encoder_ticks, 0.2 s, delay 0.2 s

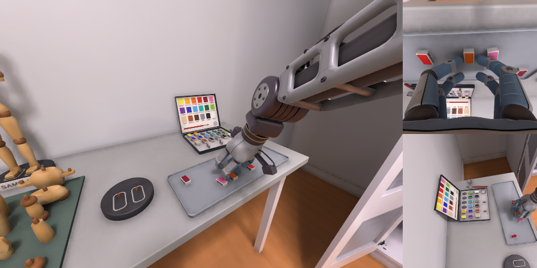R joints -28 -6 124 15 39 -122, 658 243 33, 28 33 -90, -77 64 0, 25, tips 18 -21 146, 18 20 147, -18 20 146, -18 -20 146. Torso joints 26. Base. Head 18 24. Camera 300 219 303, 87 29 -40, 31 -95 0
1733,1980,3461,2217,2490,657,25,18,-21,146,18,20,147,-18,20,146,-18,-20,146,26,0,0,2048,2255,2317

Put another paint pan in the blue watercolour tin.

1734,1987,3471,2222,2475,650,10,18,-13,145,18,10,145,-18,11,145,-18,-11,145,26,0,0,2048,2255,2317
